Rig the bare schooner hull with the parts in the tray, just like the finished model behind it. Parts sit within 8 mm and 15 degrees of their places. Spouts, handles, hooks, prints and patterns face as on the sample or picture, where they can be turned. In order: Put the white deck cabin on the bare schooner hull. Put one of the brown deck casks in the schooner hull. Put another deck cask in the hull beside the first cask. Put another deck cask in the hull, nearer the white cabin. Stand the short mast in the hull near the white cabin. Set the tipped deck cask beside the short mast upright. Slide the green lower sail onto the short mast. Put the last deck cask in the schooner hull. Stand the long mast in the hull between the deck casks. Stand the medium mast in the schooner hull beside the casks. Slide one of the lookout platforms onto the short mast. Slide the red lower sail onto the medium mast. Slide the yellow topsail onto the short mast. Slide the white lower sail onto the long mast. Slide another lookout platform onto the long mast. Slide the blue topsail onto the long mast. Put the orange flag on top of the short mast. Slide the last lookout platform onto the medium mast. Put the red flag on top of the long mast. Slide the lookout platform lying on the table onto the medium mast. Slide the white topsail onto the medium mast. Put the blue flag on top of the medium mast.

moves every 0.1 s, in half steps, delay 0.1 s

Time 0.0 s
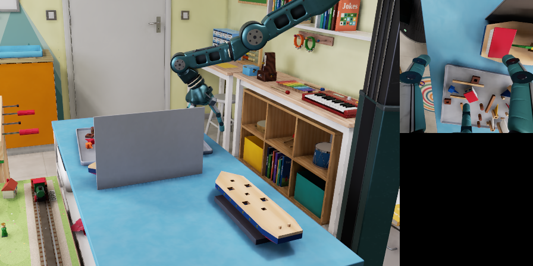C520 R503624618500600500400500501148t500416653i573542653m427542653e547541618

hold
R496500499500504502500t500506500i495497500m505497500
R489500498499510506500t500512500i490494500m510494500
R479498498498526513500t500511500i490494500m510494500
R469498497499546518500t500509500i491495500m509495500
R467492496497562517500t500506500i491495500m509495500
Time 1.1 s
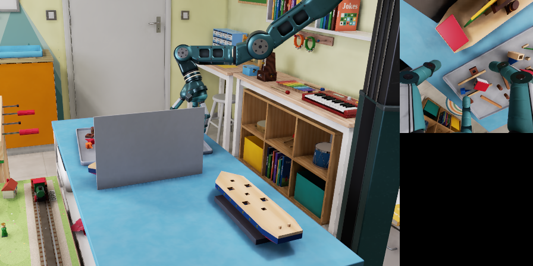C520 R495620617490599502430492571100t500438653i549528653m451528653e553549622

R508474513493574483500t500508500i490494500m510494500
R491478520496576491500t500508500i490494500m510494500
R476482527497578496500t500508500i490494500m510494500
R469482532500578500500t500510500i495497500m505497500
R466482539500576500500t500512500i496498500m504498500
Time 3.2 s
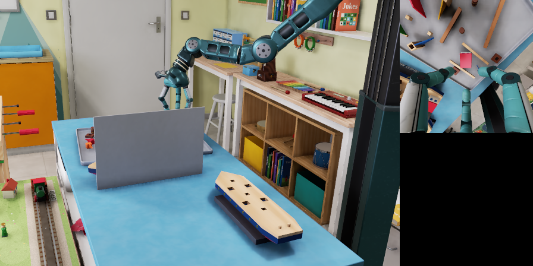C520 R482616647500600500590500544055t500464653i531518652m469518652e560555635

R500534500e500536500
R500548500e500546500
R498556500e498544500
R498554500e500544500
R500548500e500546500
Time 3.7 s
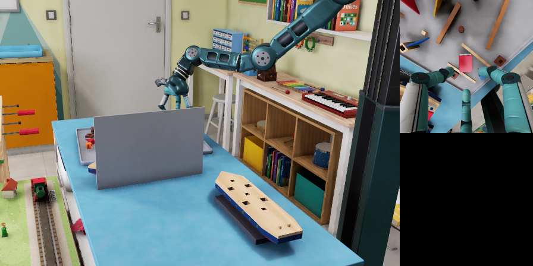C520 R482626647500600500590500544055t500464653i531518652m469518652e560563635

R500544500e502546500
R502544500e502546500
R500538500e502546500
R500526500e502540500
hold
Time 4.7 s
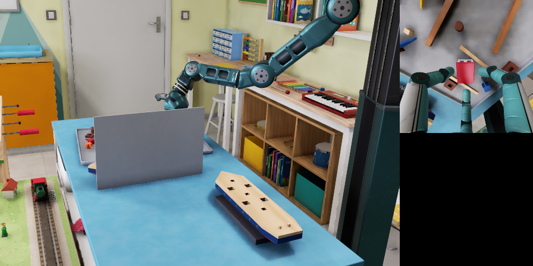C520 R482639647500600500590500544055t500464653i531518652m469518652e560577635

R503526493
R503534493
R502532498
R500526500
R500518500
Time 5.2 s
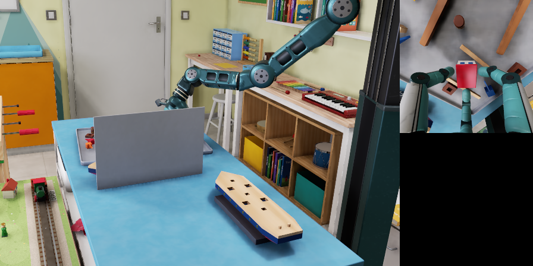C520 R482645646500600500590500544055t500464653i531518652m469518652e560577635

hold
hold
R502500500498502500500
hold
R500500500500500500500
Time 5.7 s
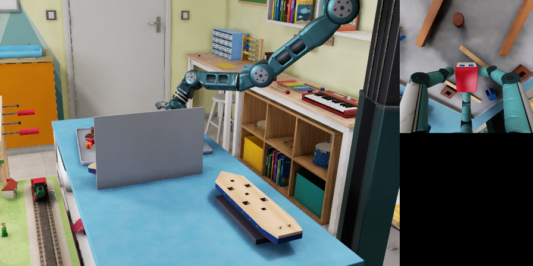C520 R482647646500600500590500543055t500464653i531518652m469518652e560577635

Rt500503500i498499500m502499500
Rt500505500i496498500m504498500
Rt500505500
Rt500505500i496498500m504498500
Rt500505500i496498500m504498500
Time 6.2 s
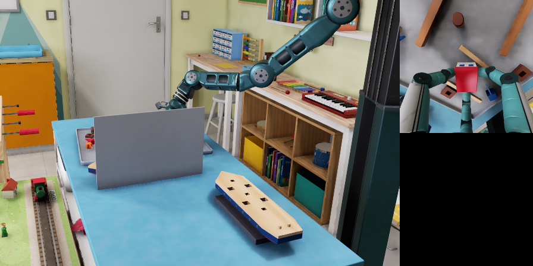C520 R482647646500600500590500543047t500469653i528516652m472516652e560577635

Rt500503500i499500500m504498500
Rt500503499i497498499
Rt500509496i489493496m510494496
Rt500515493i481489491m516491492
Rt500516493i479488490m518490491
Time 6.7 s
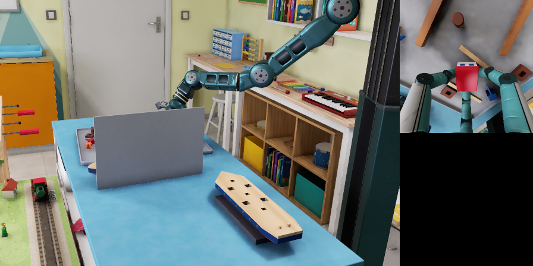C520 R482647646500600500590500543041t500472652i526515652m476514652e560577635

R500498500i479488490
R500486500m514492493
R502470500m514493494
R511458492500498500500m513493494
R525458481500496500500
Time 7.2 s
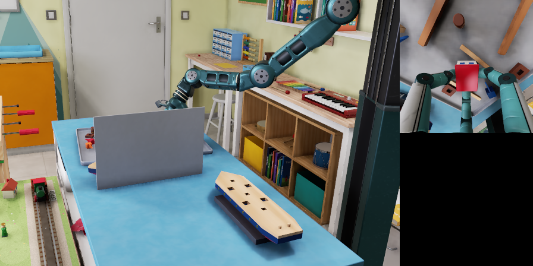C520 R482644646500600500590500543036t500473652i525515652m479512650e561578635

R543466468500492500500
R555474457500490500500i480487490m513493495
R566482449500488498500i480487490m513494495
R573488444500488498500i480487490m512494495
R580490439500486500500i480486490m513494494
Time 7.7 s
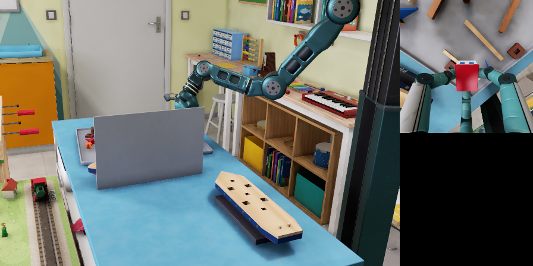C520 R494636638500600500587500550036t500473652i525515652m480512650e572587629

R586490434500484500500i480486490m513494494
R586490427500484498500i480486490m513494494
R584490424500484498500i481486490m513494494
R581490420500484498500i481485490m512494495
R579490419498484498500i481485490m512494495
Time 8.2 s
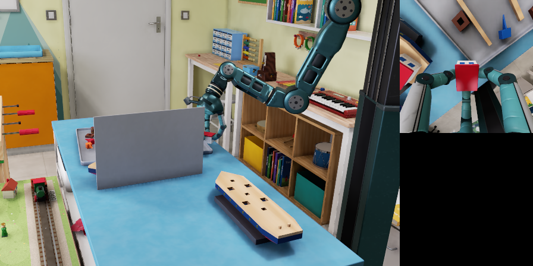C520 R517633618500600500578500562036t500473652i525515652m480512650e595598620

R576490415498484498500i481485490m512494495
R571490412498484498500t501515494i481485490m513494495
R569488408500484498500t501515494i481485490m513494495
R566488407500484500500t501515494i481484490m513494495
R562490403500484500500t501515494i481484490m513494494
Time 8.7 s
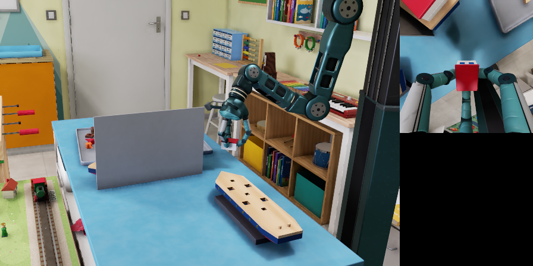C520 R534631598500600500570500572036t500473652i525515652m480512651e606601616

R557490400498484498500t501515494i481484490m512494495
R551488399498482498500t501516494i481484490m512495495
R549488398498482498500t501516494i481484490m512495495
R542488395498484500500t501516494i481484490m512495495
R539488391498484500500t501516494i481483489m512495495
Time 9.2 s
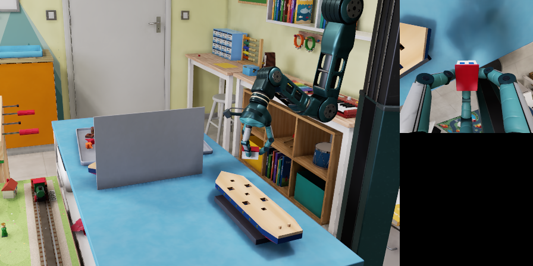C520 R549628572500600500558500581036t500473652i525514652m480512651e611601613

R533488390500484500500t501516494i481483489m512495495
R529488389500484498500t501516494i481483489m511495495
R522488388498482500500t501516493i481483489m511495495
R518490387498482500500t501516493i481483489m511495495
R514490388500482502500t501516493i481483489m511496495
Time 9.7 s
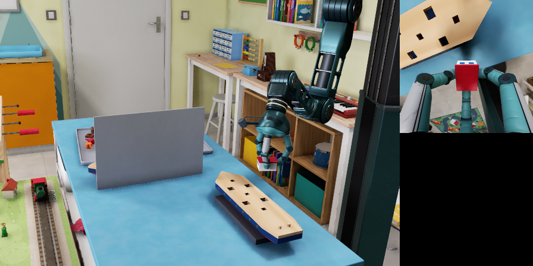C520 R558625541500600500544500590036t500473652i525514652m480512651e602598598

R512488386500482500500t501516493i482483489m511496495
R508488387498482500500t501516494i482483490m511496496
R506488387498484498500t501515494i482483490m510496496
R500488390498484498500t501515494i482483490m510496496
R497488391498486498500t501516494i482483490m510496496
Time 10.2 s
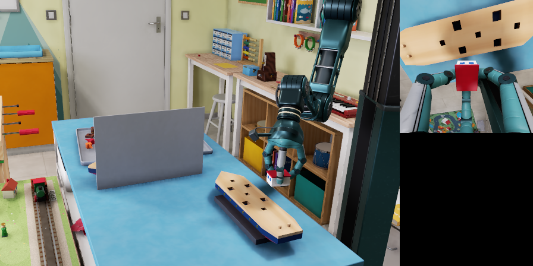C520 R560622514500600501531499595036t500473652i525514652m479512651e597591582

R496490397498486498500t501516493i482483489m510496496
R495492405496486501500t501516493i482483489m510496496
R493496418496486501500t501516493i482482489m510496496
R493500426498488500500t501515494i483483490m510497496
R492506434498490500500t501515494i483483490m509497496
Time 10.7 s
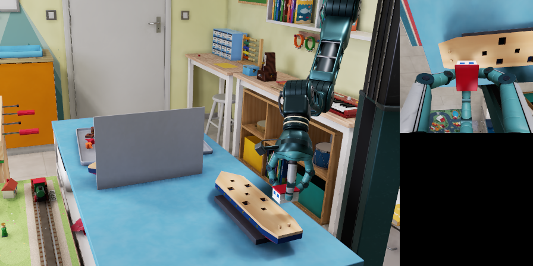C520 R559620489501600500518500598036t500473652i525514651m479512651e591577564

R492512445498492500500t501516494i483482490m509497497
R494522465t501516494i483482490m509497497
R496526478498496500500t501516494i483482490m509497497
R499520492t501516494i483482490m509497497
Rt501516494i483482490m509497497
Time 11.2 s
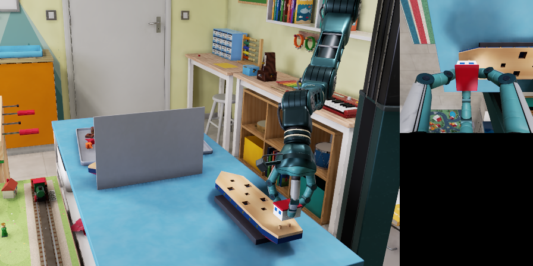C520 R558625476501600500512500599036t500473652i525514651m479512651e588564553

Rt501516494i483482490m509497497
Rt501516494i483482490m509497497
R500502502t501516493i483482490m509497497
R499508508500502502500t501516493i484482490m509497497
R501514516501502504500t501516493i484481490m509497497
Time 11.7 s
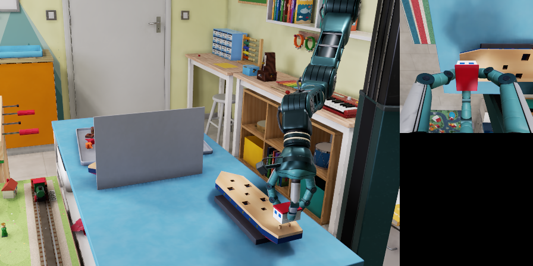C520 R558625476501600499511500599037t500473652i525514651m479512651e588565554

R501512516t501515494i484481490m509498497
Rt501515494i484481490m509498497
Rt501515494i484481490m509498497
Rt501515494i484481490m509498497
Rt501515494i484481490m509498497
R500510498t501515494i484481490m509498497
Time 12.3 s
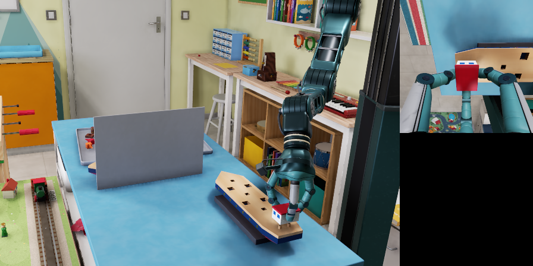C520 R558628478499600500512500599037t500473652i525514651m479512651e589568556

R502522500502498500500t501515494i484481490m509498497
R502524500t501515494i484481490m509498497
R500516500500500500500t501515494i484481490m509498497
R500512500t501515494i484481490m509498497
R500512500t501515494i484481490m509498497
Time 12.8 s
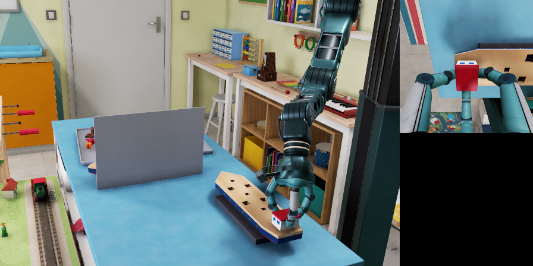C520 R558632478499600501512499599037t500473652i525514651m479512651e588567555

R500508500t501515494i484481490m509498497
Rt501515494i484481490m509498497
Rt501515494i484481490m509498497
Rt501515494i484481490m509498497
Rt501512495i487486493m507499498
Rt500504498i496495498m502500499
Rt500499500i501500500m499500500
Rt500499500m499501500
Rt500499500i501501500m498501500
Rt500498500i501501500m498501500
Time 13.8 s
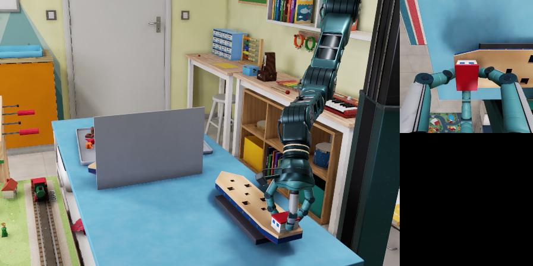C520 R558633478499600500512500599041t500471652i527516652m477513651e588567555

Rt500494500i505503500m494504500
Rt500493500i506503500m493504501
Rt500495500i504502500m494504501
Ri500500501
R500498500
R500484500m499501500
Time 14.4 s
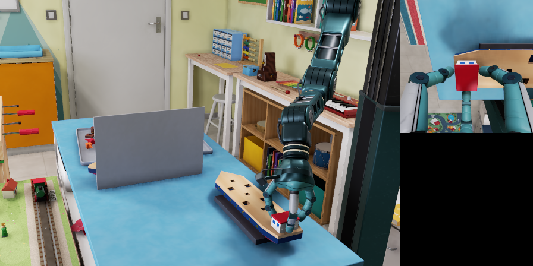C520 R558633478499600500512500599055t500464652i532519652m470517652e588567555

R500470502
R500460512
R499458527500502500500
R500466545500504502500
R500480559502506502500
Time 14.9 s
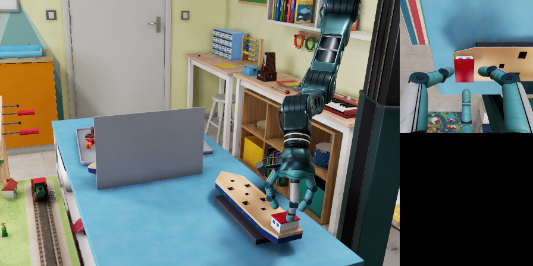C520 R558626480499600500512500599055t500464652i531518653m469518652e589571558

R501490571502506502500
R498492578502506502500
R498496590502508502500
R497496596503510504500
R498498604503510504500
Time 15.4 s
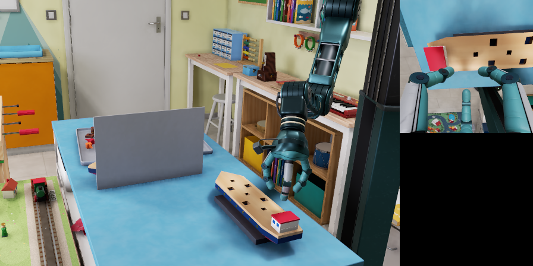C520 R558622499497600501518500598055t500464652i531518653m469518652e593584571

R500498610503510504500
R498502614505510503500
R498502614505510503500
R498502614503510504500
R499500616503510504500
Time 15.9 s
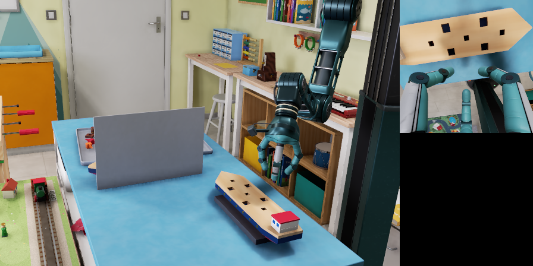C520 R557622527494600503527499596055t500464652i531518653m469518652e599595590

R499500616505510503500
R499500616505510503500
R498502614503510504500
R498502614503510506500
R498500614505510505500
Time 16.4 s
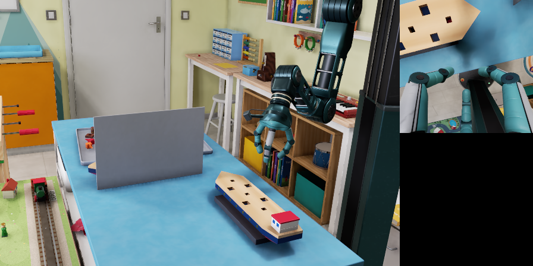C520 R557622560491599505536499593055t500464652i531518653m469518652e612601612

R498500614505510503500
R498500614503510504500
R500500614503510504500
R500500610503508504500
R500500604505508503500
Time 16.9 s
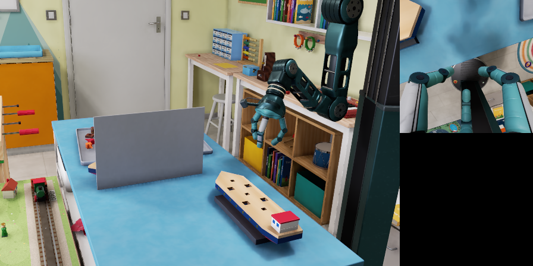C520 R557622587488599507544499590055t500464652i531518653m469518652e623601619

R499500598505508503500
R498500592503508504500
R500502591503508504500
R500502591503510504500
R500504591503510504500
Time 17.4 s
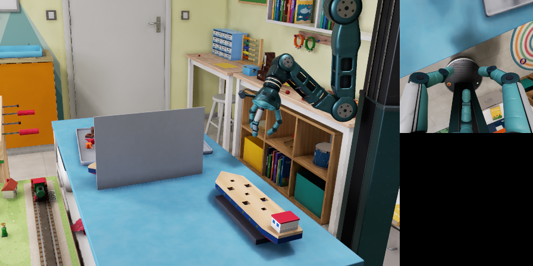C520 R557622612485598510550499587055t500464652i531518653m469518652e630601616

R499504594504508501500
R499508598504508501500
R499512596503508504500
R501518575502508502500
R503520552
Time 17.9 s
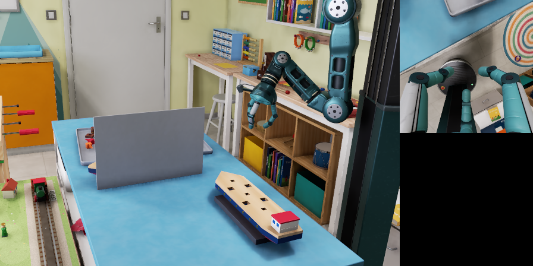C520 R557624636483598512556499583055t500464652i531518653m469518652e624601613

R503514526502502500500
R499506508
hold
hold
hold
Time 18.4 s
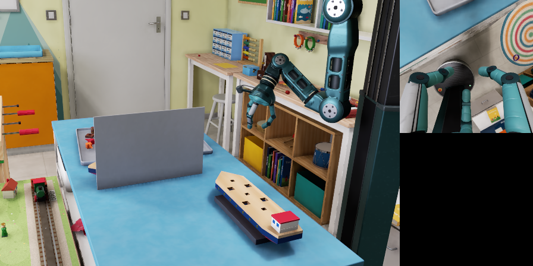C520 R558627643483598513558499582055t500464652i531518653m469518652e623601613

B500500495
B500500486
B500500474
B501500463
R500500502 B501500453
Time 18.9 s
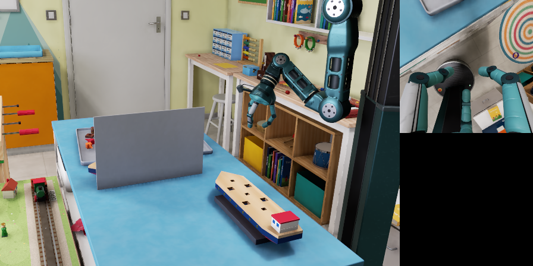C520 R559627647484598514562498579055t500464652i531518653m469518652e622601614

B501500444
B500500436
B501500430
B501500424
B501500420
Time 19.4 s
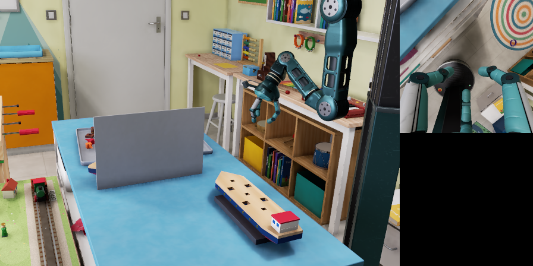C520 R568627666488598518579499561055t500464652i531518653m469518652e622601618

R500500502500502500500 B501500417
B501500416
B501500416
B501500416
B501500420
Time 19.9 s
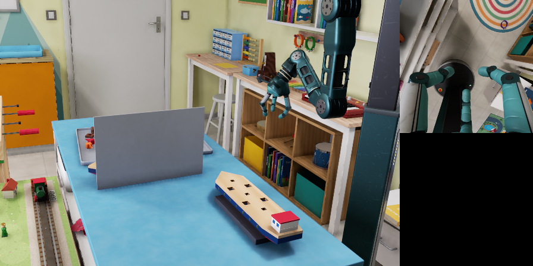C520 R584627683493598520593499537055t500464652i531518653m469518652e622601622

B501500425
B500500431
B500500437
R500500498 B501500446
B501500454
